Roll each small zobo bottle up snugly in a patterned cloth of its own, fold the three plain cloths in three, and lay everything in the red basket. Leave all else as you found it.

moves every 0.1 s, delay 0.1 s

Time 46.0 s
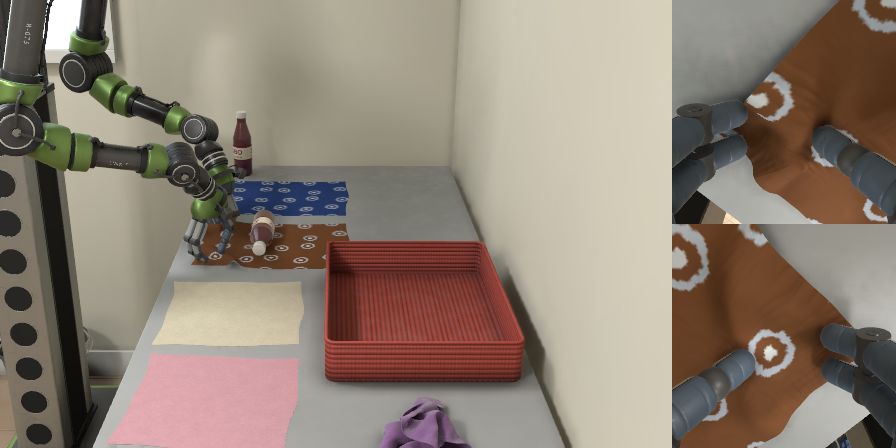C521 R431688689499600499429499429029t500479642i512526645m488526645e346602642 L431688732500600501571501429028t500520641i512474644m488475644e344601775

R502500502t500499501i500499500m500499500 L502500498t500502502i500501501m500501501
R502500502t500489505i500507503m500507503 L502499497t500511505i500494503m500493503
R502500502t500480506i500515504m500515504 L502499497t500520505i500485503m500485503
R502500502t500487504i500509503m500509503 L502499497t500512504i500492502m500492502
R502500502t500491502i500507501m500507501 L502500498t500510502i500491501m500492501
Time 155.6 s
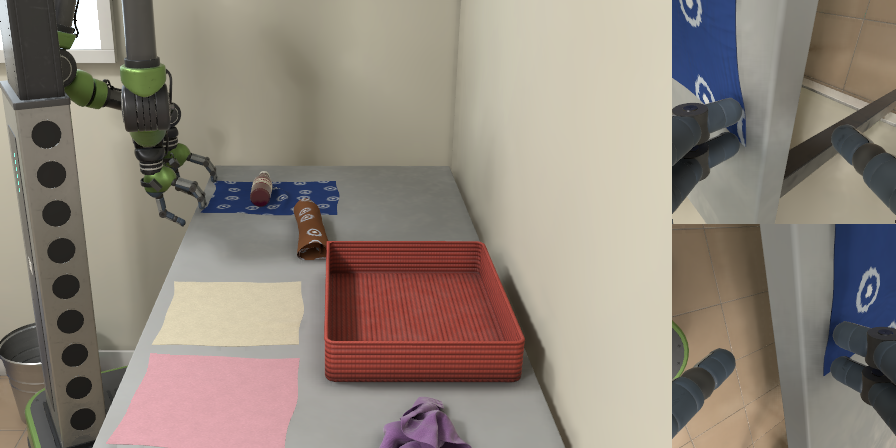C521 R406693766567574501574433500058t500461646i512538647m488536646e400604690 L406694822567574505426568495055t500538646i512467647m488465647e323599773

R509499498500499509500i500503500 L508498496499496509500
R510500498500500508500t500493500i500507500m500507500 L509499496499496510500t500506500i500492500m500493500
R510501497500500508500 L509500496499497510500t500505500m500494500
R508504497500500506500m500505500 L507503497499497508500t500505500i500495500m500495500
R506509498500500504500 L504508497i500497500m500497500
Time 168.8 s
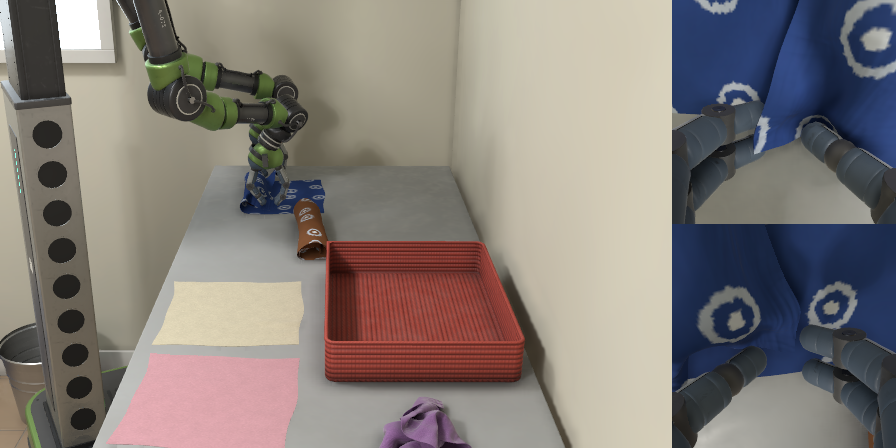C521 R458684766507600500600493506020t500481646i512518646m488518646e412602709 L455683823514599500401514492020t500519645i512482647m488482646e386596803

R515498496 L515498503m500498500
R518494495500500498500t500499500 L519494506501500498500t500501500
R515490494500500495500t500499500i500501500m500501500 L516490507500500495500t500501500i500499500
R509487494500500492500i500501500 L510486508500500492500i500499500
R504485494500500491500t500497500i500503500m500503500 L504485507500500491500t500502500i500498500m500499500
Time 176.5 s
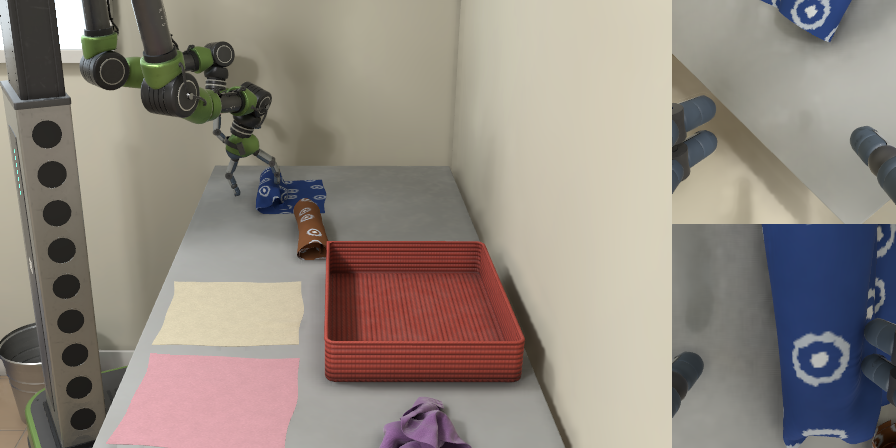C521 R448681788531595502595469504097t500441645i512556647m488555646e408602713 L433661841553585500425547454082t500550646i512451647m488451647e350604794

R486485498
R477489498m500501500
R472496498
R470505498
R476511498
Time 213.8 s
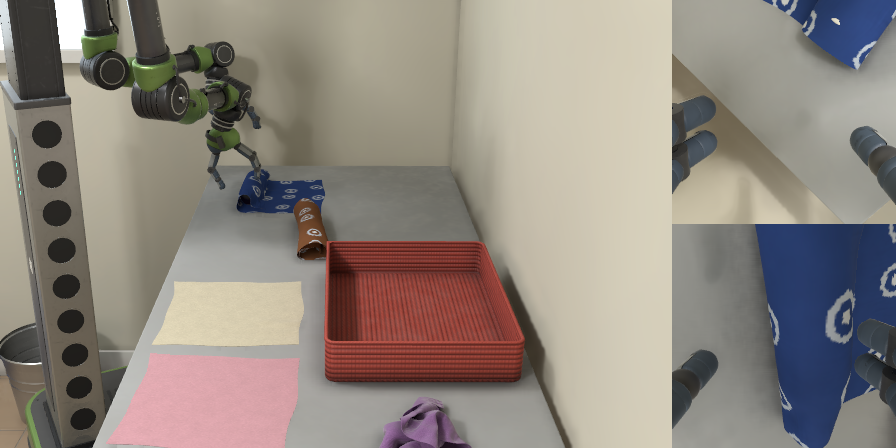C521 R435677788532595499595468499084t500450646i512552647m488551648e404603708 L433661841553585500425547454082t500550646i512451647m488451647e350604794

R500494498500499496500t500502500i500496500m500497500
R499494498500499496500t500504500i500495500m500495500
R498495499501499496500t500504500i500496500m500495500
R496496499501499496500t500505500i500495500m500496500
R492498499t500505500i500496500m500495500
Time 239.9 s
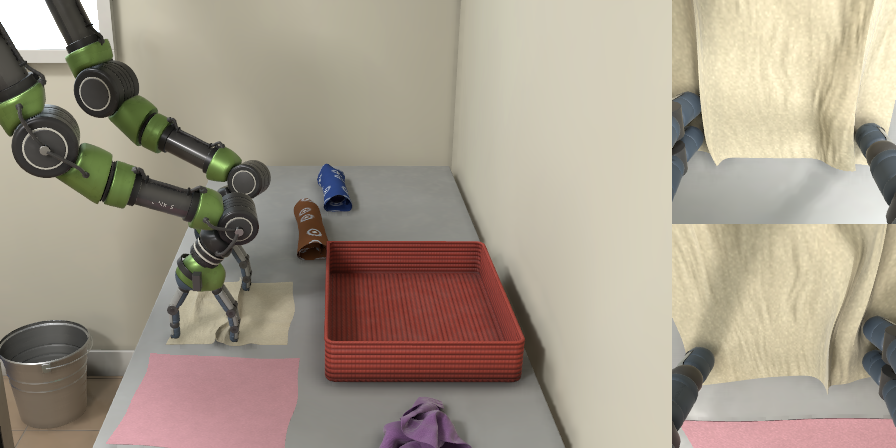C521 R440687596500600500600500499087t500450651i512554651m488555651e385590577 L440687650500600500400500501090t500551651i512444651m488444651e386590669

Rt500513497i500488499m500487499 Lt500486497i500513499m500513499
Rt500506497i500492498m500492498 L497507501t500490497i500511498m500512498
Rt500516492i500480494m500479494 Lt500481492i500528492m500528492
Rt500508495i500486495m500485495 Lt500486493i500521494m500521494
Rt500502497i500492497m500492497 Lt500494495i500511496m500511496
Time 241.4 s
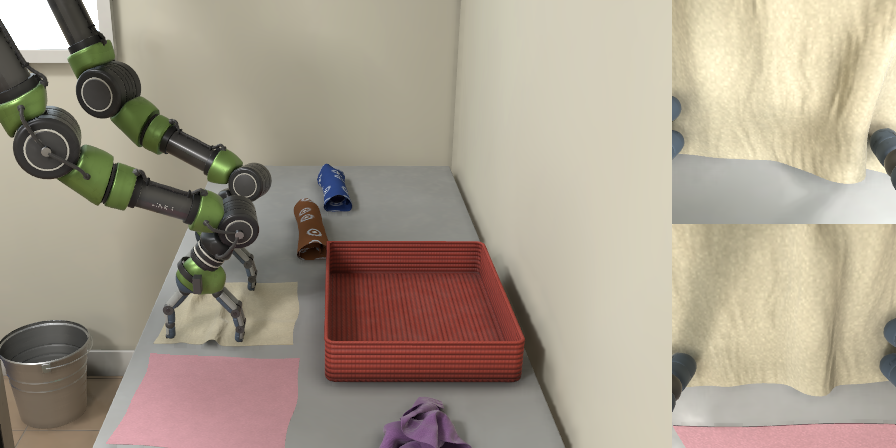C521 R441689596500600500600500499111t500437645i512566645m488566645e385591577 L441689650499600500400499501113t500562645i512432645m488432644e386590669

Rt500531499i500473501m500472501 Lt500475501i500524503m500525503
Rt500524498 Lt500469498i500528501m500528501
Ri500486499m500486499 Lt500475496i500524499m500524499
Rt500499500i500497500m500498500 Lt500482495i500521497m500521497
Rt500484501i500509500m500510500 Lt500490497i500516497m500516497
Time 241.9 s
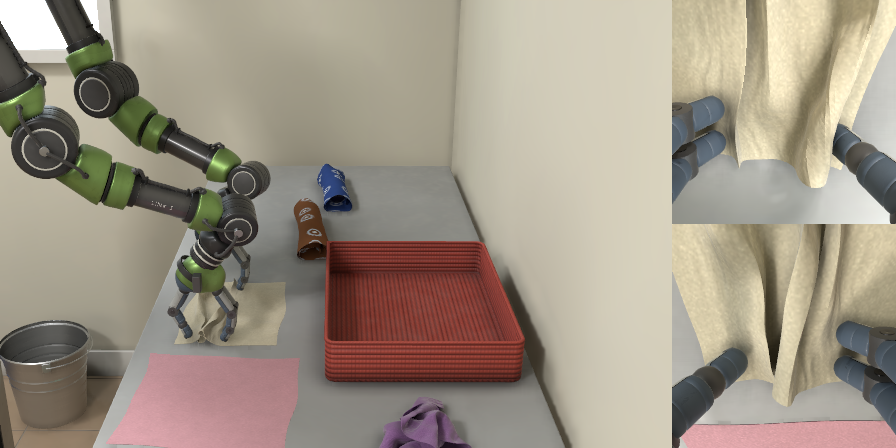C521 R441688596501600500600499499050t500470645i512538647m488537647e385591577 L441688650501600500400501501052t500529645i512460647m488460647e385590669

Rt500476501i500515500m500517500 Lt500496500i500511499m500511499
Rt500477500i500516500m500517500 Lt500500501i500505500
Rt500482499i500514499m500514499 Lt500502502i500502501m500502501
R499502499t500488498i500510499m500510499
Rt500498499i500507499m500507499 Li500500501
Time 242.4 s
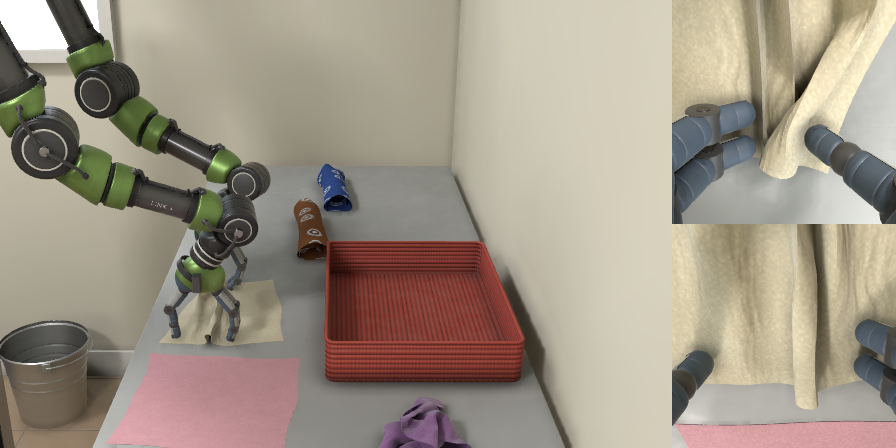C521 R440688596500600500600500499090t500445646i512552647m488552647e384591577 L440688650500600500400500501029t500521643i512475645m488476645e385590669

Rt500502500i500502500m500501500 Lt500502501m500499501
R499500500500500501500t500510501i500492501m500491501 Li500499501
Rt500520501i500483501m500482501 Lt500508502i500493502m500493502
Rt500530499i500474500m500474500 Lt500520502i500482502m500481502
Rt500527497i500476499m500476499 Lt500527501i500475501m500474501
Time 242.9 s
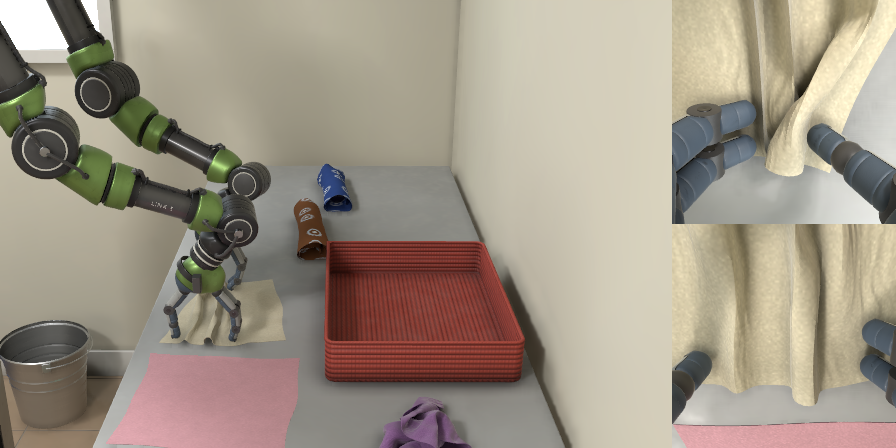C521 R440688596500600501600500500091t500446645i512554646m488554646e384591577 L441688650500600500400500501030t500523644i512475646m488476645e385590669

Ri500481498m500481498 Lt500525500i500476500m500475500
Rt500509498i500486498m500486498 Lt500519499i500480499m500479499
Rt500504500i500491499m500491499 Lt500507499i500485499m500485499
Rt500501501i500496500m500496500 Lt500501500i500490499m500490499
Rt500499501i500498501m500498501 Li500498500m500498500
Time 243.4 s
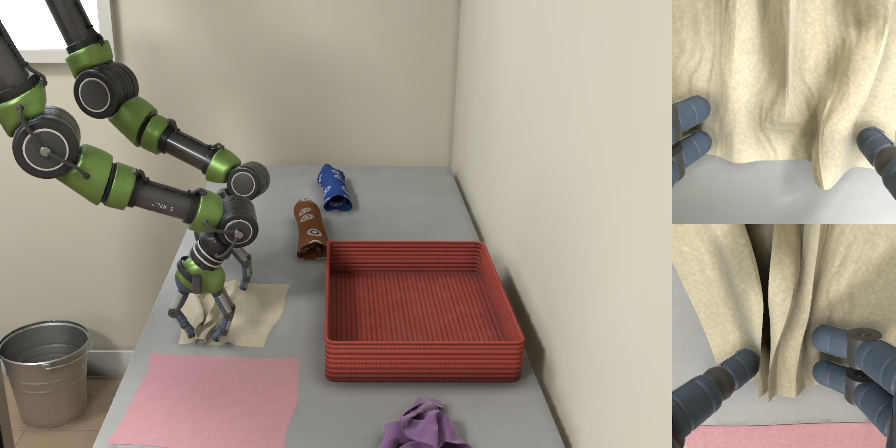C521 R440688596500600501600500499029t500477643i512524645m488523645e385591577 L440688650500600500400500501092t500555645i512446646m488446646e385590669

Rt500497501i500502501m500502501 Lt500489501i500511501m500512501
Rt500487502i500511502m500512502 Lt500478500i500522501m500522501
Rt500478502i500522502m500523502 L498501501t500468496i500529499m500530499
Rt500477501i500524501m500525501 Lt500473495i500525498m500526498
Rt500480500i500522500m500522500 Lt500481495i500520497m500521497
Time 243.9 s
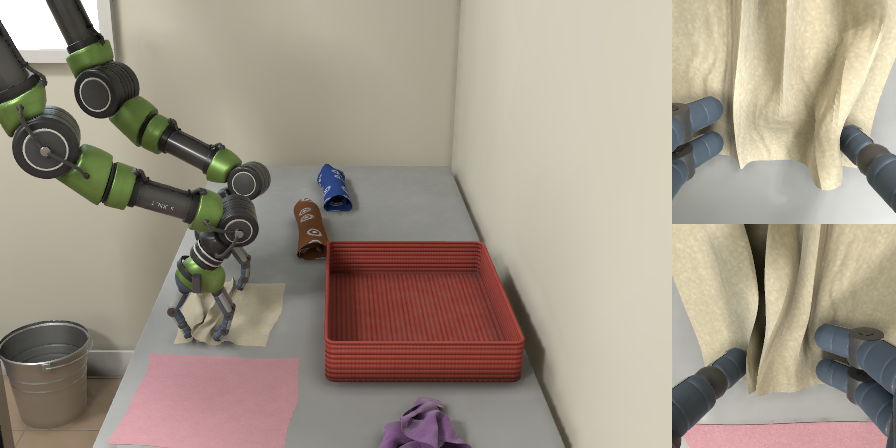C521 R440688596500600501600500499046t500466645i512530647m488530646e385591577 L440688650500600500400500501058t500535645i512460647m488460646e385590669

Rt500491500i500517499m500517499 Lt500493499i500513499m500512499
Rt500497500i500513499m500512499 Lt500499501i500507500
Rt500501500 Lt500502502i500503501m500502501
Rt500504500i500497501m500496501 Lt500504502i500499501m500498501
Rt500516499i500484501m500483501 Lt500513503i500489502m500488502
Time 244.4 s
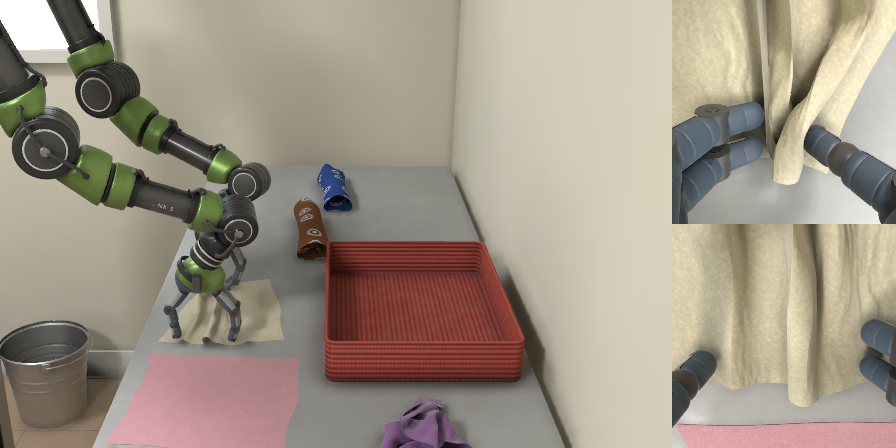C521 R440688596500600501600500500088t500449646i512554646m488555646e384591577 L440688650499600500400499501022t500520642i512480645m488480644e385590669

Rt500527496i500474499m500474499 Lt500523503i500478502m500478502
Rt500530494i500472497m500472497 Lt500524502i500476502m500476502
Rt500521495i500477497m500478497 Lt500520500i500477500m500478500
Rt500510498i500486498m500486498 Lt500513499i500482500m500483500
Rt500501501i500493500m500493500 Lt500503499i500486499m500487499
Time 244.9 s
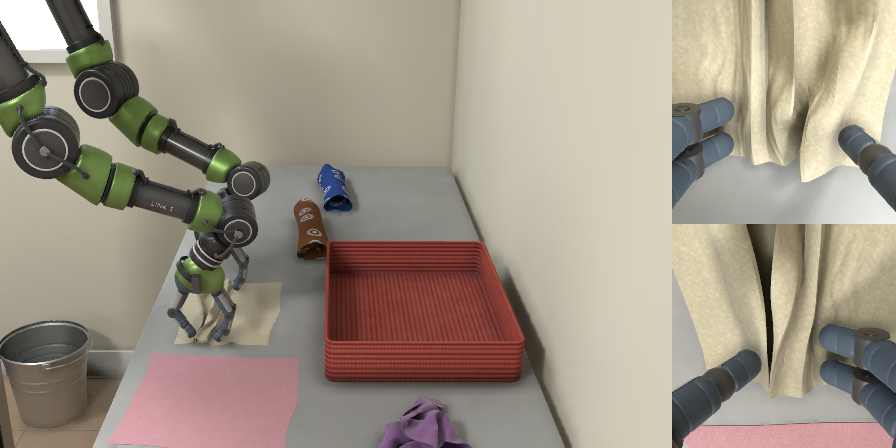C521 R440688596500600500600500499028t500480641i512526644m488526644e385591577 L440688650500600500400500501069t500545646i512459647m488459646e385590669

Rt500498503i500498501m500498501 Lt500499500m500491500
Rt500497503m500500502 Lt500497500m500495500
Rt500497502i500501501 Lt500497501i500499501m500500501
Ri500501501m500501501 Lt500489500i500511501m500511501
Rt500498501m500501501 Lt500481498i500519500m500519500
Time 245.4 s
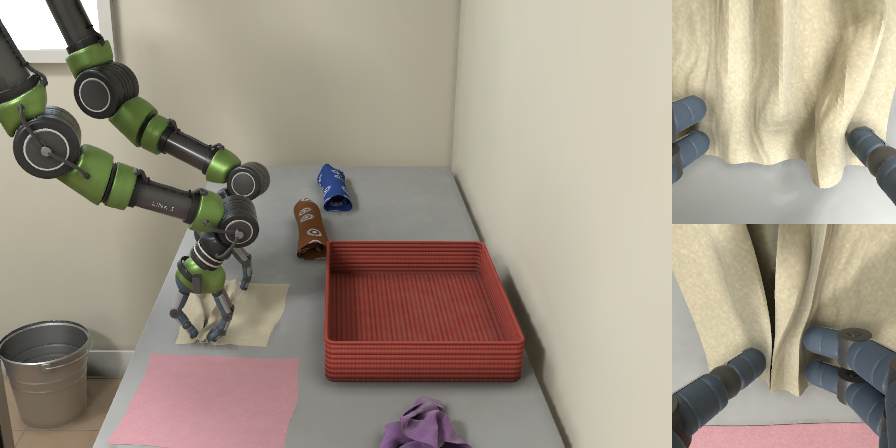C521 R440688596499600500600501499023t500480644i512520645m488520645e385591577 L440688650500600500400500501084t500548645i512446646m488447646e385590669

Ri500501501m500502501 Lt500476496i500523499m500523499
Rt500498501 Li500518499m500519499
Lt500490499i500513499m500513499
Lt500497501m500508500
hold
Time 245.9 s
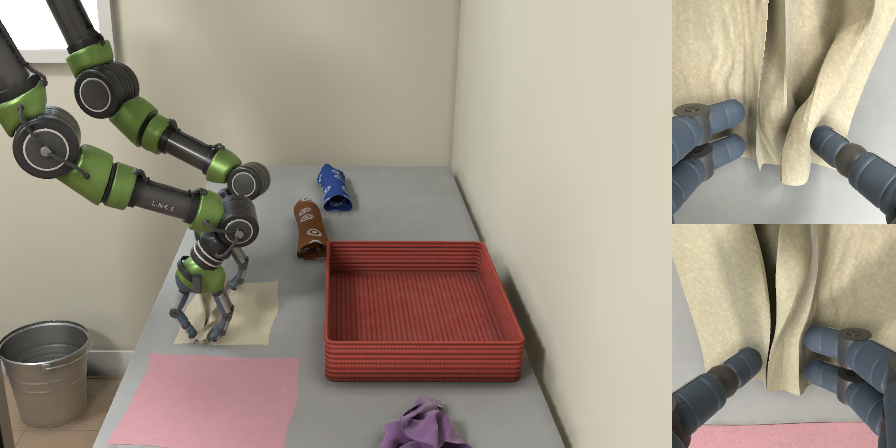C521 R440688596499600500600501499025t500478645i512520646m488520645e385591577 L440688650500600500400500501035t500523642i512470645m488471645e385590669

Lt500501502i500502501
Lm500501501
Lt500501501i500500501m500500501
Rt500499501i500502501m500502501
R499500500t500494501i500507501m500507501 L497501500t500506501i500496501m500495501
R498499500t500483502i500518502m500518502 L496501500t500516502i500487502m500486502
R497500500t500476501i500525501m500525501 L495501500t500523501i500480501m500479501
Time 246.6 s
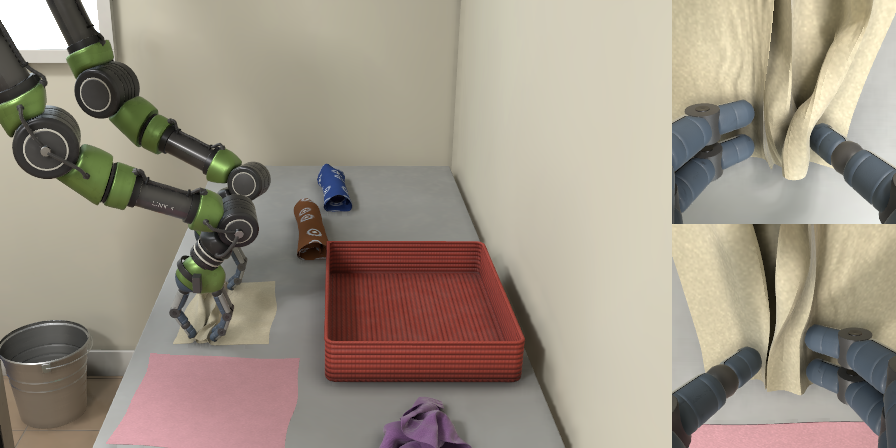C521 R440688596499600500600501499026t500478645i512521646m488521646e385591577 L440688650500600500400500501032t500523644i512474646m488475646e385590669

R496500500t500478500i500523500m500523500 Lt500522500i500480500m500480500
R496501500t500485499i500519499m500519499 L496502500t500517499i500483500m500482500
R497501500t500494499i500513498m500513498 L496502500t500503500i500492500m500491500
R497501500t500499500m500509499 L496502500t500503500i500489500m500489500
R496500500t500501500 L495502500t500503500i500489499m500489499
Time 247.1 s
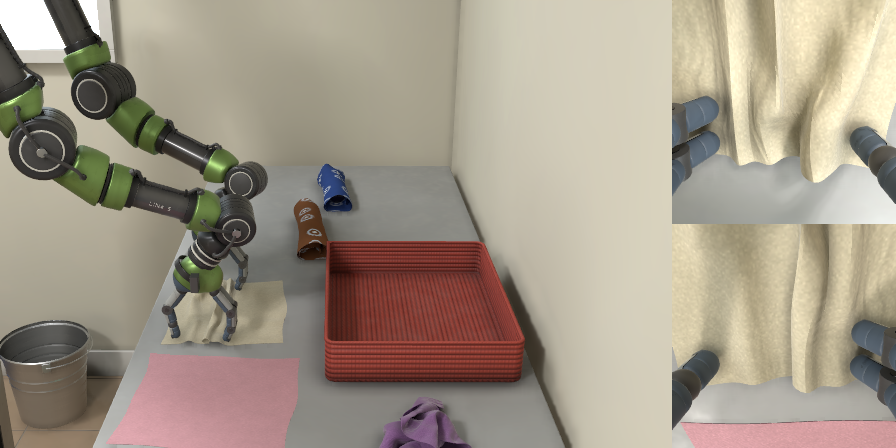C521 R439688596500600500600500499082t500450646i512550646m488550646e383591576 L439688650500600500400500501081t500550645i512452647m488452646e383591670

R496500500i500499501m500500501 L495502500i500489499m500489499
R496500500t500507500i500492501m500491501 L495502500t500505500i500492499m500492499
R496500500t500515499i500485501m500484501 L495501500t500506500i500494499m500494500
R496500500t500520498i500482500m500480500 L495501500t500508500i500495500m500495500
R496501500i500485499m500484499 L495501500t500507500i500496500
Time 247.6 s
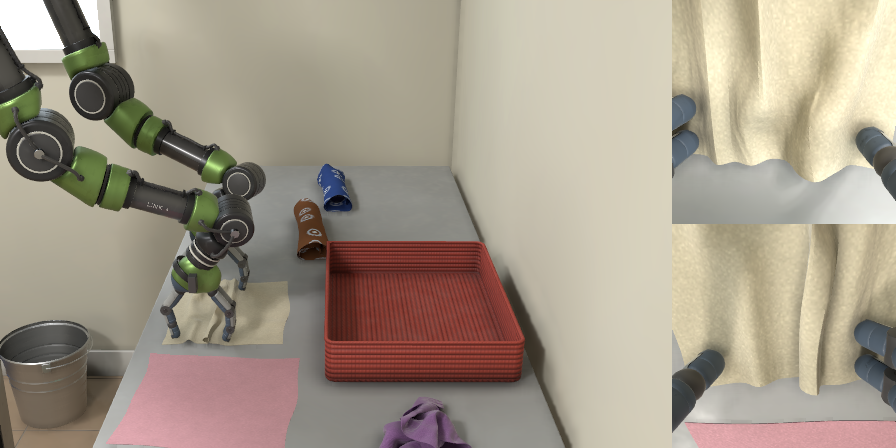C521 R438688596500600500600500499073t500457646i512547646m488548646e382592576 L438688650500600500400500501098t500555646i512440645m488439645e382591670

R496501500i500489499m500488499 L495501500t500508499i500500501m500496500
R496501500t500486501i500508500m500507500 L496501500t500507499i500503501
R496500500t500491501i500504501m500504501 L496501500t500508499i500501501m500496500
R496500500t500485501i500514501m500514501 L495501500t500505500m500498501
R496501500t500497500i500507501m500507501 L495501500t500502501i500500502m500497501
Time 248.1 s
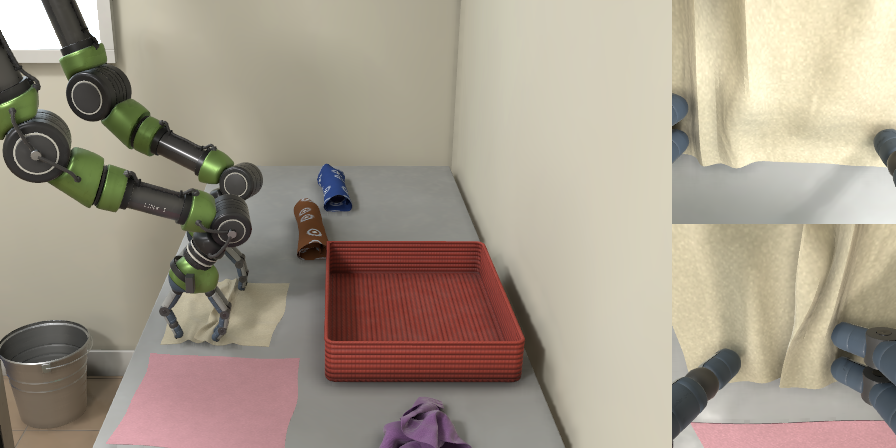C521 R437688596500600500600500499054t500465645i512536646m488536646e381592576 L436688650500600500400500501113t500565645i512436646m488434645e380592670

R496501500t500490500i500516500m500516500 L495500500t500499501i500500502
R496502500t500496500i500509500m500509500 L495501500t500501501i500498502m500497501
R496502500t500489500i500517498m500517499 L495501500
Rt500495500i500509499m500510499 L495501500t500505500i500497501m500497501
R497501500t500490500i500513498m500514499 L496501500i500497500m500498500
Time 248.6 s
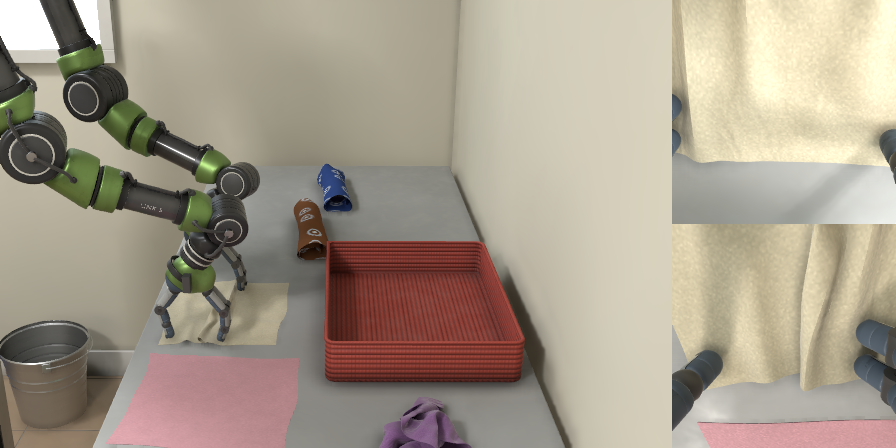C521 R436688596500600500600500499083t500452645i512553646m488552646e379593576 L435688650500600500400500501123t500569646i512431647m488428646e379592671

R497501500i500501500m500508499 L496501500t500506500i500495500m500497500
R496501499t500489500i500500501m500508499 L496501500t500505500m500497500
R496500500t500490500m500505500 L495501500t500504499i500497500m500498500
R496500500t500490499i500500501m500502500 Lt500502499
R496500500t500491499i500501501m500498501 L497501500i500501500m500501500
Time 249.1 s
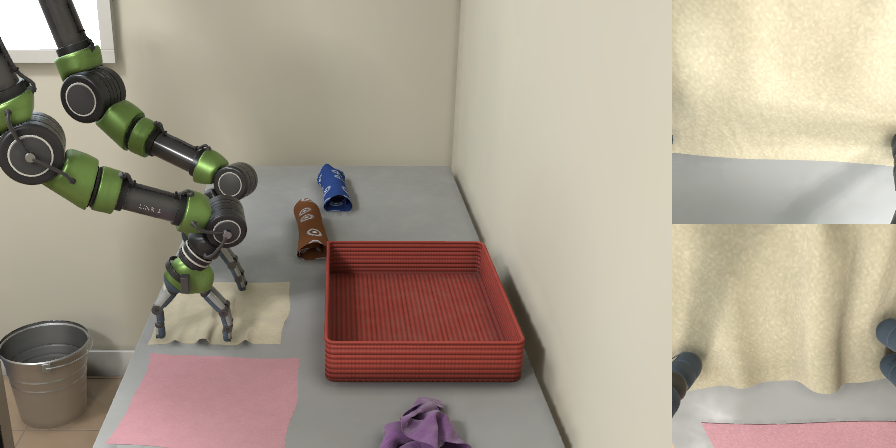C521 R435688596500600500600500500109t500438645i512562646m488567645e379593575 L434688650500600500400500501126t500577645i512424647m488423646e377593671

R496500500t500492499i500502501 L497501500
R496500500t500498500i500504501m500499501 Lt500499500i500503500m500503501
R496501500t500501501i500504501 Lm500503501
R496501500t500501501i500506501m500503501 Li500503500m500504501
Rt500499501i500505500m500503501 L498501500t500499500m500504501
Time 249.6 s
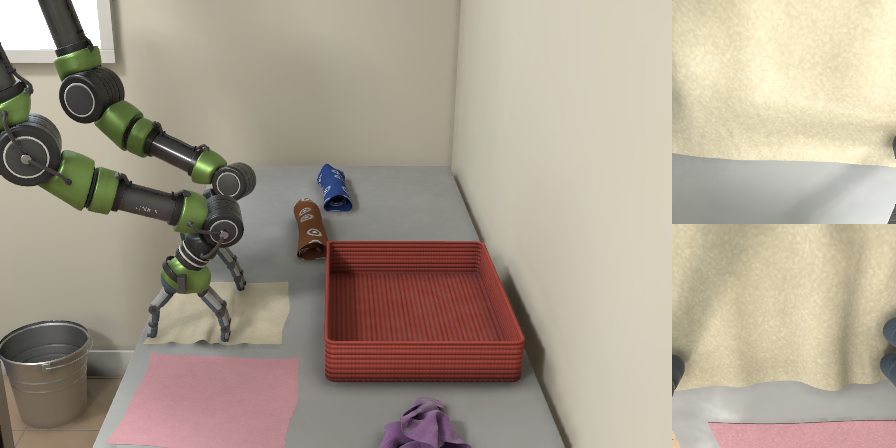C521 R434688596500600501600500499120t500430645i512567647m488567646e377593575 L433688650500600500400500501126t500577645i512425646m488423646e377593671

R497501500t500498501i500504500m500504501 Lt500499501i500502501m500504502
R497501500t500496500i500504499m500504500 Lt500498501
R497501500t500495500i500505499m500504500 L498501500m500504502
R497501500m500503500 Li500502501
Rt500497500 Lm500505501
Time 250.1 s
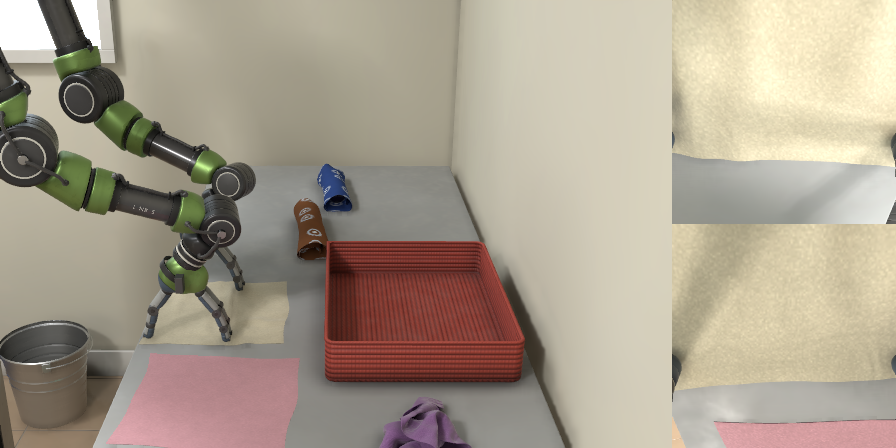C521 R432688596500600500600500499126t500426646i512575646m488575646e376594575 L433688650500600500400500501126t500576645i512426646m488425646e377593671

Ri500498501
Ri500497501m500499501 Lt500498501
Ri500497501m500498501
Rt500501499m500497501
Ri500498500
Rt500501499m500497501
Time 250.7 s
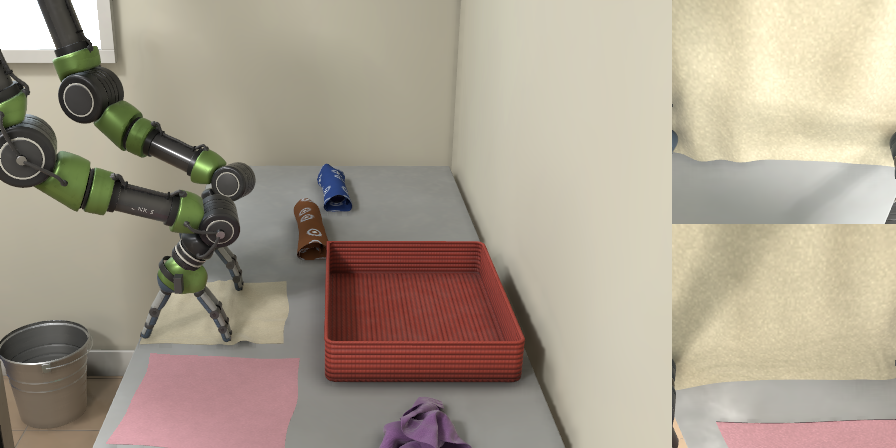C521 R432688596500600500600500499126t500423646i512575646m488576646e375594575 L433688650500600500400500501126t500575646i512426647m488427646e376593671

Rm500496501 Lt500498500
Rt500501501
R498499500i500499501 L498499500
R497494500m500496502 L497495500
R492492500500500499500t500504501i500498501m500497501 L493492500500500499500t500497501m500502501
R485492500500500496500t500512504i500490503m500491503 L485493500500500496500t500488504i500509503m500509503
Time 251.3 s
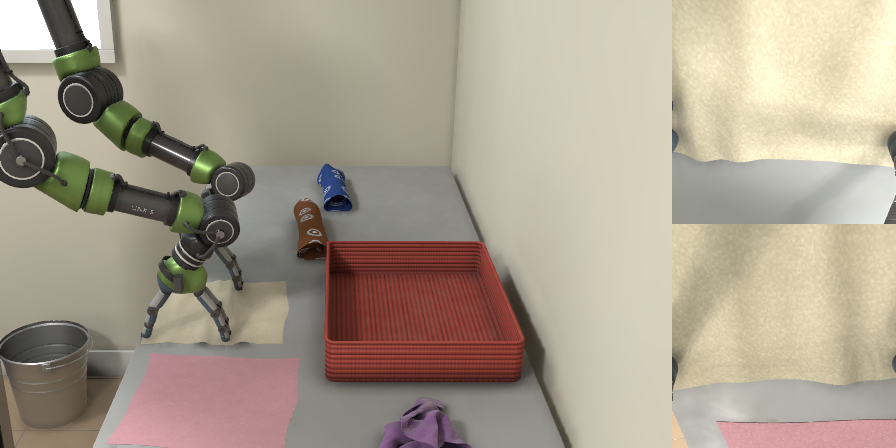C521 R432688596500600500600500499126t500425646i512574647m488574647e375594575 L432688650500600500400500501126t500574645i512427647m488428647e376593671

R478495500500500493500t500524506i500481505m500482505 L478495500500500493500t500480505i500515504m500515504
R474498500500500490500t500499499i500500499m500500499 L473498500500500490500t500498499i500503499m500502499
R474499500500500488500t500495496i500502497m500502497 L474499500500500488500t500504496m500498497
R476501500500500488500t500492495 L476500501500500488500t500506496i500496497m500496497
R478501500500500488500t500505498i500494498m500494498 L478501501500500488500t500500498i500501498m500501498
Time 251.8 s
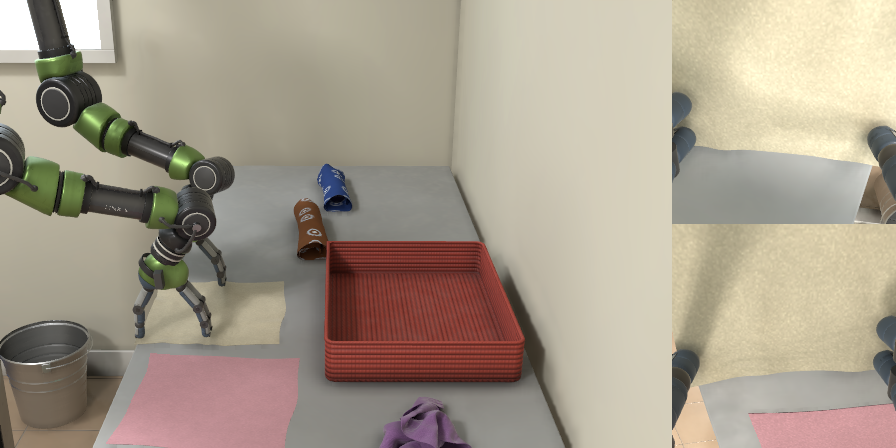C521 R425686596509600500600491499115t500434648i512566648m488566649e361597571 L425686650509600500400509501112t500564647i512435648m488436648e362596675

R479502500500500488500t500506501i500496501m500496501 L479502501500500488500t500496500i500503500m500504500
R479503500500500487500t500501500i500499500m500499500 L478502500500500487500t500495500i500504500m500504500
R479503500500500487500t500503500i500496500m500496500 L478503500499500487500t500495500i500505500m500505500
R478504500500500487500t500502499i500497499m500494499 L478504500499500487500t500495500
R479505500500500488500t500503499i500497499m500497499 L478505500499500487500t500495500i500504500m500505500
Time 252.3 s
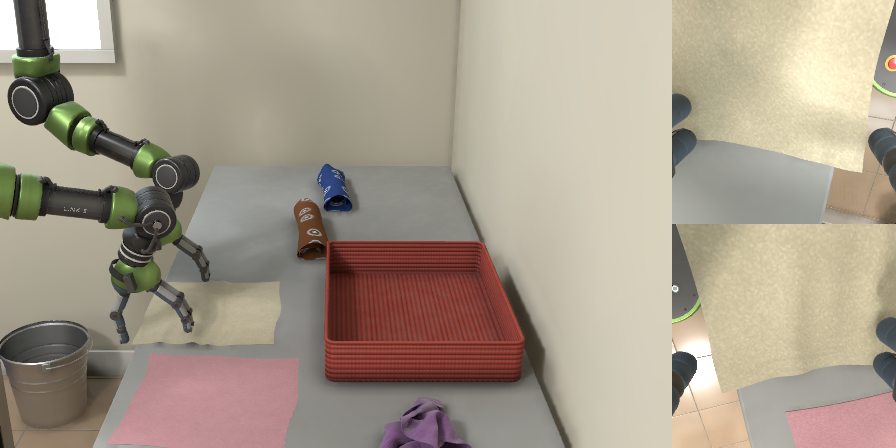C521 R417687596526597500597474499108t500437646i512562647m488562647e345597565 L417687650526597501403526501105t500561646i512438647m488439647e346597681

R480507500500500488500t500503500i500496500m500497500 L479506500500500487500t500495500i500504500m500505500
R481508500500500488500t500505500i500495500m500495500 L481508501500500488500t500496500i500504500m500505500
R482509500500500487500t500505500i500495500m500495500 L482509501500500488500t500495500i500504500m500505500
R483509500500500487500t500504500i500495500m500496500 L482509501500500488500t500496500i500505500m500505500
R484508500500500488500t500505500i500495500m500495500 L484509500499500488500t500496500i500505500m500505500
